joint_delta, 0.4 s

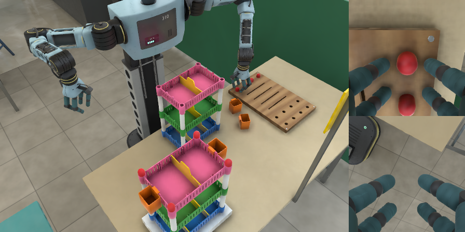R joints 91 125 -77 135 100 -100 67, 234 -447 326, 0 0 -100, 55 -84 0, 23, tips 19 -20 131, 19 20 131, -19 20 131, -19 -20 131. L joints 73 88 -123 115 63 -46 44, 281 398 19, 0 0 -100, -100 -10 0, 35, tips 19 26 131, 19 -26 131, -19 -26 131, -19 26 131. Torso joints 738. Base. Camera 1152 -543 1144, -59 34 -74, 54 84 -5

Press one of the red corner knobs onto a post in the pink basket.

R500500500500500500500501t500500500i500500500m500500500r500500500 L499500500499498502501479t500488500i500513500m500512500r500488500 B500500500
